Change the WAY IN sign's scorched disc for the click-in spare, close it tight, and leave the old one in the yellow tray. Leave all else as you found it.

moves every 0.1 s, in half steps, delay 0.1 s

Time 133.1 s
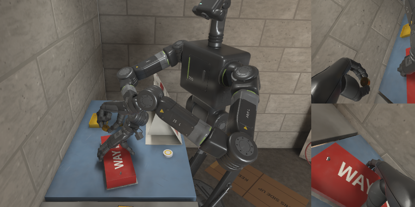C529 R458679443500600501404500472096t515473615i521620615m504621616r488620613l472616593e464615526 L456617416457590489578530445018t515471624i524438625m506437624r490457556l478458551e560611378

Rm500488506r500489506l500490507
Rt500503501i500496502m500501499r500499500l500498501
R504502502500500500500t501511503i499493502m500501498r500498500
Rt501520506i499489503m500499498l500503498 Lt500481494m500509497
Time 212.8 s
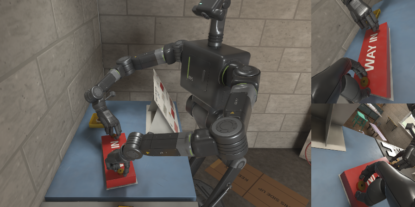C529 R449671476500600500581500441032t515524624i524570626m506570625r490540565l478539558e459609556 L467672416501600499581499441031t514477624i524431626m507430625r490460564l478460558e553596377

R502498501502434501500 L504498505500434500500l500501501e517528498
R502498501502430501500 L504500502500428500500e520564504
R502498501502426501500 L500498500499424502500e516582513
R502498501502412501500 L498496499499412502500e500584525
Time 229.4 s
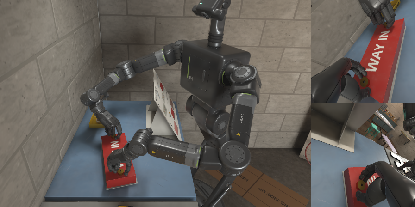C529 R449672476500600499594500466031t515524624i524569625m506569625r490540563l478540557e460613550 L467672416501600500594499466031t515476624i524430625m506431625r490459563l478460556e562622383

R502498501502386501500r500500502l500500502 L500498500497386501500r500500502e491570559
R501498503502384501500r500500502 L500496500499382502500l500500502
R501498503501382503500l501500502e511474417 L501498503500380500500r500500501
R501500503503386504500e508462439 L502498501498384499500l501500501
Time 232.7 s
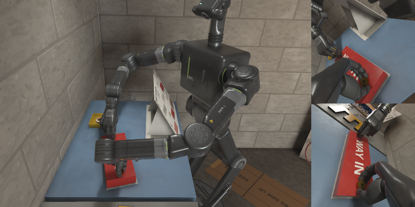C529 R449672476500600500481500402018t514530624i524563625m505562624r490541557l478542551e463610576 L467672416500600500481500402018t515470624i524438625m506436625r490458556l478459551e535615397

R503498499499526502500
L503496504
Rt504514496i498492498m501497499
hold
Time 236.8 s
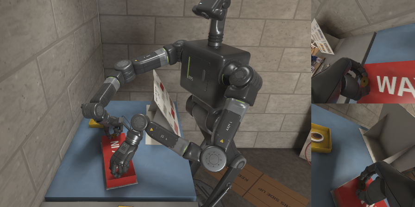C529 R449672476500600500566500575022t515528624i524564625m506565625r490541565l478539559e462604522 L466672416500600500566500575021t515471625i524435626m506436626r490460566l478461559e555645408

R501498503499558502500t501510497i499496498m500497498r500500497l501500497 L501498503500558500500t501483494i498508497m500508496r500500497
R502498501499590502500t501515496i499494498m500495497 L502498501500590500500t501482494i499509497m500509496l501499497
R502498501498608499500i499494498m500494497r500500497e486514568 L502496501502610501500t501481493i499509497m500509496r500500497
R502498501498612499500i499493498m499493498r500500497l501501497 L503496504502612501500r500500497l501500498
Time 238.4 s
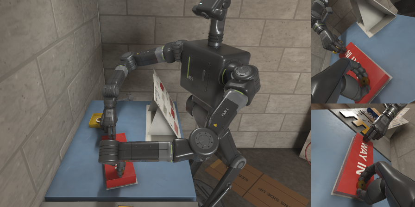C529 R449672476500600501495500400018t515530624i524562625m506564625r490542556l478541551e463609575 L466673416500600500495500400018t516469624i524436625m506437625r490458557l478458551e537618396

R500496500499542502500t503518495i499492498m500492497r500501500 L504496505501542498500
Rt504520494i498491497m500491497 L504496505
Lt498481494r500499500
hold
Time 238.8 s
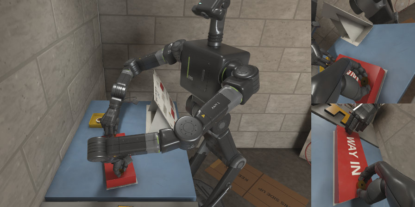C529 R449672476500600500463500407018t515530624i524562625m506564625r490543556l478542550e467618577 L466673416500600501464501407018t517470624i524436625m506437625r490458556l478458551e528613403

Rt502516495i498492497m500493497 Lt498484495i499507498m500506497
Rt501506498i499497499m500497499 Lt500494498i500502499m500502499
Rt500499500i500501500m500501500 L503496504500498500500t501500500i500499500m500499500r500501500
R502498501500496500500t500499500i500501500 L503496504500496500500t501501500i500499500m500499500
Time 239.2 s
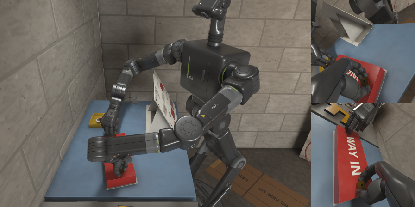C529 R449672476499600500463500407019t515529624i524562625m506564625r490543556l478542550e467618577 L466673416500600500464500407018t516470624i524436625m506437625r490457556l478458551e528613404

R502498501500490500500t500499500i500502500m500502500 L505498503498490499500t500501500i500498500m500498500
R502500501500466500500t500499500i500502500m500503500 L504498502498466499500t500501500i500498500m500497500
R502500501503438499500t500496500i500506500m500505500r500499501l500500501 L504498500500438500500t500502499i500496500m500496500
R502498501502418501500t500495500m500503500r500498503l500498503 L504498497500418500500i500498500e579532443
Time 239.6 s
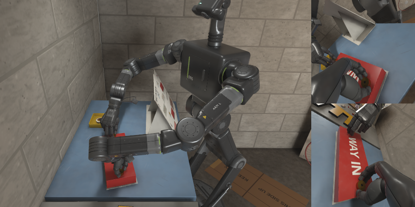C529 R449672476500600500472500404023t515527624i524565625m506566625r490543556l478542550e467617577 L466672417501600500472500404025t517474625i524434625m506435625r490458556l478458551e530615402

R503498499500412500500m500502500r500497504l501497504 L505500498500410500500t500501499
R503498499498410499500t500499500i500502500r500499506l500499504 L504498500500410500500
R502498501498406499500i500502500r500499504l501500503 L504498500501406503500i500499500m500499500r500501503l500501503
R503498499500400500500l501500502 L502498501501400503500t499500501r500501504
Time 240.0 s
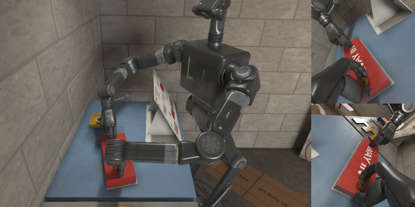C529 R449672476499600501529501404032t515523624i524570625m506569625r490540560l478539554e463614571 L467672416501600499529499404029t517476623i524432625m506432625r490458556l478458551e546621391

R503498499500394500500i500500501r500500502l501500502 L502500501499394502500m500499500l500500504
R503498499500390500500i500499500r500500502e484488391 L501498503500392500500m500499500r500501506l500501503e562550507
R502498501500386500500r500500502l500500502 L502498501502388501500t499500500l500501503e549576536
R501498503502388501500r500500502l500500502e492470384 L502498501502388501500
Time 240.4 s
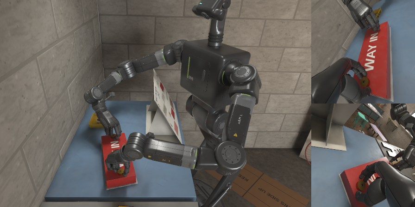C529 R449672476500600499584500445032t515523624i524571626m506570625r490540564l479540557e460614554 L466672416501600499584499445030t516476624i524431625m506431625r490459561l478459555e561626386

R501498503502386501500 L502498501499386502500r500500502l501500502e507562549
R499498502501386503500r500500501 L502498501497384501500
R502498501501384503500 L502498501498382499500l501500502
R502498501503382504500e514474424 L502498501498382499500
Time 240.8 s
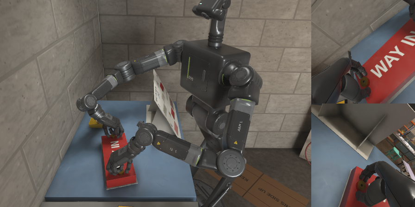C529 R449672476500600499598500519032t515523624i524570625m506570625r490540566l478540559e460609534 L467672416500600501598500519030t515476624i524431625m506430625r490460565l479460558e564640396

R499498502504396502500e509464441 L501498503498396499500
R499498502504434502500 L503498504496434498500l500501501
L504500502497472496500
hold
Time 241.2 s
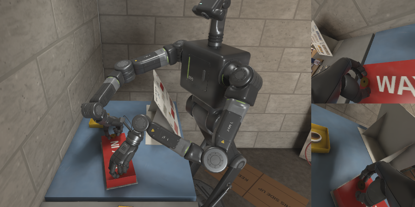C529 R449672476500600500566500575032t515523624i524570625m506570625r490540566l478540559e461604522 L466672416499600501566500575030t515476624i524431625m506430625r490460566l479461559e555646409

hold
Rt500501500m500499500 L502498501500502500500t500499500
R502500501497502501500t500504500i500496500m500495500 L502498501500504500500t500495500i500504500m500504500
R501500503497504501500 L502498501500506500500
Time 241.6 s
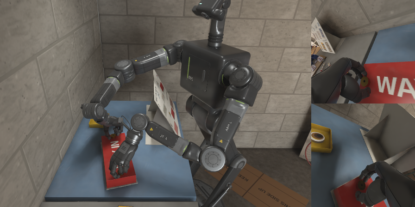C529 R449672476500600501564500577031t515524624i524570625m506569625r490540566l478540559e462604522 L467672416500600500564500577030t515476624i524431625m506430625r490460566l479461560e554646410

R501498503500508500500t500504500i500496500m500495500 L502498501500508500500t500496500m500504500
R501498503500514500500t500504500i500496500m500496500 L502498501500514500500t500499500i500504500m500504500
R502498501500526500500t500501500i500496500 L502498501500526500500t500501500m500504500
R502498501500558500500t500502499i499500500m500499499e496506520 L502498501500558500500t500499500i500499500m501500500
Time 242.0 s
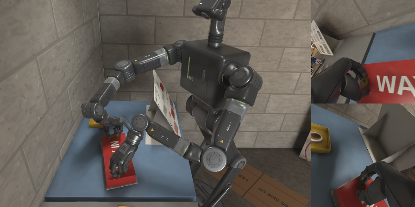C529 R449672476500600500568500573022t515527624i524565625m506564625r490540566l478540559e461604523 L467672416500600500568500573022t515472624i524435625m506435625r490460566l479461560e556646409

R502498501500590500500t501509498i499498499m500496498r500500498l501500499 L502500501500590500500t500490498i499502499m500502499r500500499l500500499
R499498502500610500500t502517495i499494498m500493497r500500497l500500497 L502498501500608500500t501483495i498506498m500506497r500500497l501500497
R501498503498614499500t502518495i499492498m499491497l501500497e484518584 L502498501500614500500t501479493i498510497m499509496
R501498503498610499500t503518494i499492497m499490496r500500497 L501498503502612501500r500500497l501499497
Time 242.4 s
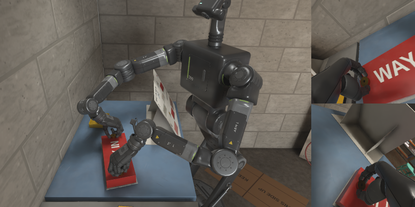C529 R449672476499600500596500528020t515529624i523564625m507564625r490540564l479540558e460607531 L467673416501600499596499529019t516470624i524435625m506436625r490460564l479461558e563641398

R501498503497608501500t503519494i499492497m499489496r500500497l501501498 L501498503502610501500i499511497m500509496r500500497l501500497
R502498501497608501500t503520494i499491498m500489496l500500498e497506610 L502498501502608501500
R502498501497608501500r500500497l500500498 L502498501502608501500r500500497l500500498
R503498504498610499500l500500498 L501498503503610499500m500509497r500500497l500500498
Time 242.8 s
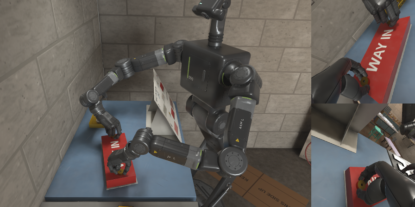C529 R449672476499600500590501456018t515530624i524563625m506563625r490540561l479540555e458609550 L467673416501600499590499457018t516469624i524436625m506437624r491460561l480461555e563632389

R503498504498612499500i498491497r500501497l500501498 L501496503502612501500
R504498502498604499500 L501496503502606501500t500481494r499499498l500499498
R504498502499592502500 L503496504502594501500
R504498502499582502500r500501499l500501499 L503496504500584500500
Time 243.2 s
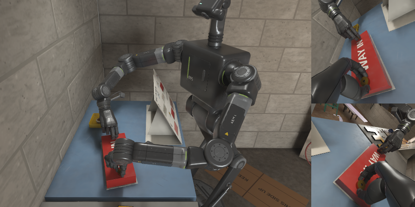C529 R449672476500600500537500407018t515530624i525563625m506563625r490541558l478541552e461608569 L466673416501600500538500407017t516469624i524436625m506437625r491460558l479461553e549625392

R504498500500582500500e517520532 L503496504500584500500i498509497r500498499l500499499
R504498500498584499500e529558522 L503498504500584500500
R503498499498574499500r500501499l500500499e533570511 L503496504500572500500
R503498499499544502500 L503496504500544500500
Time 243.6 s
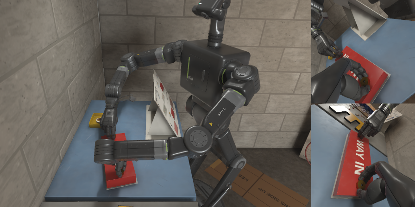C529 R449672476500600500482500402018t514530624i524563625m506563625r490542557l478542551e464612576 L466673416501600500482500402018t516470624i524437625m505437625r490458556l478459551e533618400

Lt499480493r500499499l500499500
Rt504518494m500490496r499501499
R503498499500500500500
Rt505520493 L502498501
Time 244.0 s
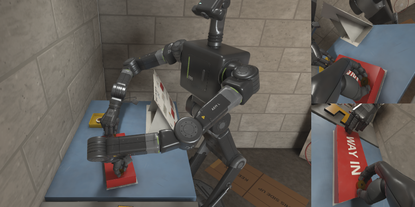C529 R449672476499600500463500407018t514530624i524563625m506563625r490543556l478542551e467617577 L466672416501600500463501407018t516470624i523437625m505438625r490457556l478458551e528615405

hold
Lt498480493i499508498
L504498502
L503498499
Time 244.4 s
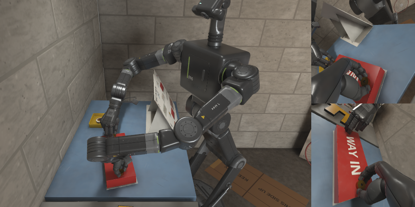C529 R449672476500600500463500407018t515530624i524563625m506563625r490543556l478542551e467617577 L466672416501600500463501407018t516470624i524437625m505437625r490457556l478458551e528615405

hold
hold
hold
hold
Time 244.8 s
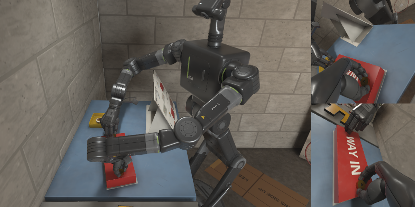C529 R449672476500600500463500407018t515530624i524563625m506563625r490543556l478542551e467617577 L466673416501600500463500407018t515469624i524437625m505437625r490457556l478458551e528615405

Rt502511497i499495498m500494497 L504498502t499489497i499505499m500505498
R503498499500498500500t500501500i500499500m500499500 L503496504499498502500t500499500i500501500m500501500
R503498499500496500500t500499500i500501500m500501500 L503496504499496502500t500501500i500499500m500499500
R503498499500490500500t500499500i500502500m500502500 L504498502500488500500t500501500i500498500m500498500
R504498500500464500500t500499500i500503500m500502500e482464495 L504498502500464500500t500501500i500497500m500497500
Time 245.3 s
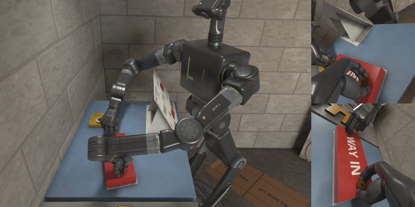C529 R449672476500600500465500406021t515528624i525564625m506564626r490543556l478542551e467617577 L466672416500600500465500406020t516472625i524436625m505437625r490457556l478458551e529615404

R503498499500438500500t500498500i500503500m500503500e473444487 L502498501500440500500t500501500i500497500m500497500
R499498502502424501500t501496500i500503500m500504500 L503498499500424500500t500503499i500496500m500496500r500501502l500501501
R500498500500420500500m500504500 L504498497502418501500t500503499r500502506l501502505
R502498501500418500500 L505498498502416501500m501497500r500501505l500501503
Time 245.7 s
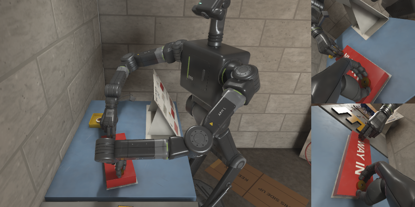C529 R449672476499600501498501400026t515526624i525567625m506567625r490543556l478542551e463609575 L466672416501600499498499400027t515475625i524432625m505433625r490457556l478458551e537620398

R503498499498412499500t500500499i500501500 L503498499499412502500t500501500r500501503l501502505
R503498499500402500500t500501500e485506426 L502498501499402502500r500500502l500501504
R501498498500392500500 L502498501500392500500
R501498498500388500500 L504498502502390501500r500500502l500500502e568554509
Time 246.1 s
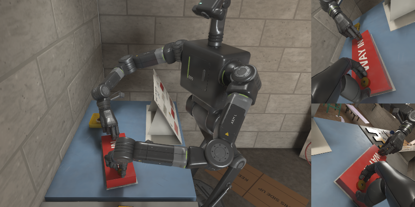C529 R449672476500600500555500416030t515524624i525568625m506569625r490543556l478542551e461610565 L466672416501600499556499417031t515477624i524430625m506430625r490459561l479461557e554627391

R503498499500386500500 L504498502502388501500r500500502e552566530
R502498501502386501500 L502500501499386502500l501500501
R501498503502384501500m500499500 L502498501497384501500r500500502
R501498503502382501500e512478390 L501498503498382499500
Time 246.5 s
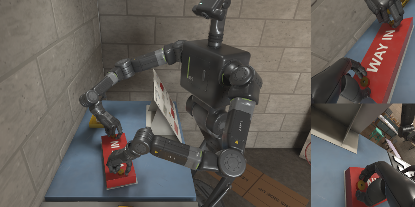C529 R449672476500600499597500477029t515525624i525569625m506569625r490543556l478542551e459610544 L467672416501600500597499477031t515477624i524431625m506430625r490459564l479461559e565638394

R501498503502382501500m500501500r500499501l500499501 L500498500500382500500
R499498502501382503500t500499500m500501500r500499502 L500498500498382499500r500501501
R499500502503392504500i499501500r500498506l501498505 L501498503498392499500
R499498502503430504500r500499504l501499504e506484467 L503498504498430499500
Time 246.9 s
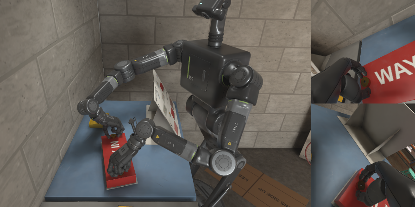C529 R449672476501600499584500554030t515525624i525569625m506570625r490542557l478541551e461606526 L466672416500600501585500553031t515477624i524430625m506430625r490459565l479461559e560646406

hold
Rr500500502l500500502 L504500502497492496500
hold
Rr500500502
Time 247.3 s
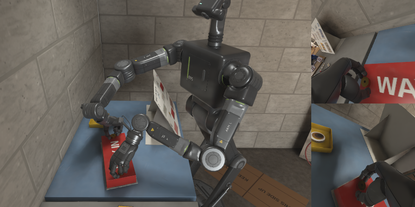C529 R449672476500600500564500577031t515524624i524570625m506570625r490541561l478540555e461604522 L467672416500600500564500577031t515477624i524430625m506430625r490460566l479461559e555648413

Ri500501500r500499504l501499503 L502500501i500501500
Rt500504500i500496500m500495500 L502500501500502500500t500496500i500505500m500505500
R502498501500502500500i500496500
R502498501500504500500m500495500 L502498501500504500500t500496500i500505500m500505500
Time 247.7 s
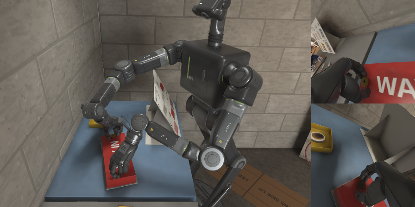C529 R449672476500600500564500577030t515525624i524569625m506569625r490540565l479539559e462604522 L466672416500600500564500577030t515476624i524432625m506431625r490460566l479461559e555648414

R502498501500506500500t500503500i500496500m500495500 L502498501500506500500t500497500i500504500m500505500
R502498501500512500500t500503500 L502498501500512500500t500497500
R502498501500518500500t500499500i500496500m500500499 L501498503500520500500i499502499m500502499
R502498501498544499500t500505499i500499500m500497499 L502498501500544500500t501489497i499506498m500504497r500499498l500500498
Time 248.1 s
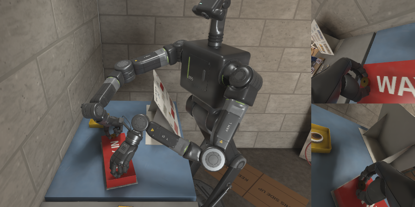C529 R449672476500600500568500574022t515528624i524565625m506564626r490540566l479539559e462604522 L466672416500600500567500574021t515473624i524436626m506436626r490460566l479461559e556648413

R502498501497578501500t501513496i499496498m500493497r500501498l500501498 L502498501500578500500t501482494i498509497m499508496r500500497
R502498501499604502500t502519495i498493498m500491497r500500497l501500497e486514559 L504498502502602501500t501480493i498510497m499509496l501500497
R502498501500612500500t502515496i499494498l501501497 L502498501502612501500t501480494i498511497m500510497r500500497
R502498501498614499500t503516495i499493498r500500497l501501497 L502498501502614501500r500500497l501500498
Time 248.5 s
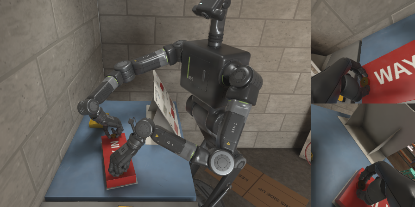C529 R449672476499600500593501536020t515529624i524564625m507563625r490541564l479539558e460607529 L466673416501600500593499537019t516471624i523437625m506437625r491460563l479461557e562645404

R501498503498614499500t503518494i499491497m499491496r500500497e490516606 L502498501502616501500l500500498
R503498504498614499500t502519493m499491496l500500498 L502498501502614501500r500500497l500500498
R503498504498612499500r500501497l500500498 L502498501502614501500
R504498502498614499500t502519494l500500498 L502498501500614500500m499509496r499500497l500499498
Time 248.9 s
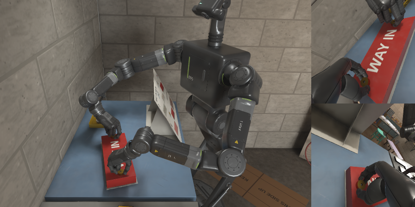C529 R449672476499600500592501461019t516530624i524564625m506562625r490540561l479540554e459610549 L466672416501600500592499462018t516471624i523438625m507437625r491460560l479461555e563635392

R502498501500614500500e512494600 L502498501500614500500
R502498501499606502500r500501497l500501498 L502498501502608501500
R502498501497596501500 L502498501502598501500t500480493r500499499l500499498
R504498500497586501500 L502498501500588500500
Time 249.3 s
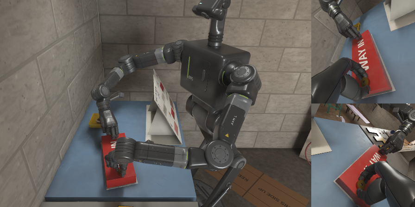C529 R449672476500600501540501408018t515530624i524564625m506562625r490541558l479540552e461609568 L467673416500600500541499409018t516471624i523438625m506438625r490460558l479460553e550627393

R504498500498584499500e519522536 L501498503500584500500
R505498498500584500500r500501499l500501500e531556523 L501498503500584500500i499509497r500498499l500499499
R504498497498576499500e534572512 L501496503500576500500
R503496499498548499500 L501496503498548499500
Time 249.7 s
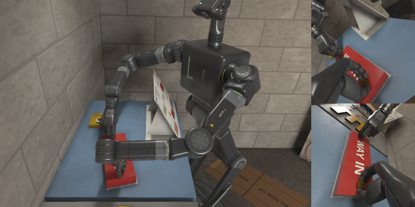C529 R449672476500600500483500401019t515530624i524563625m506562625r490542556l478541551e465613576 L467673416500600501484501401018t516471624i523438625m506438625r490459557l478459551e534619401

hold
hold
hold
Rt502513496i499495498m500494498 Lt500486496i499506498m500505498
